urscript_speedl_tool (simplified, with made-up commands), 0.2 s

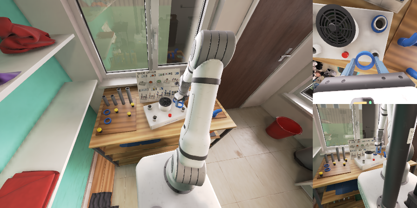R 187 626 549, -1 100 0, 85 1 52, 57. Base. Head -12 49. Camera 790, 0 75 66, 100 0 0

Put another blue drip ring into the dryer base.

speedl(in_tool([-0.054, 0.128, 0.084, 0.00, 0.00, 0.00]), a=5)
rq_move(148)
set_base([0.000, 0.000, 0.00])
set_head([0.00, 0.00])
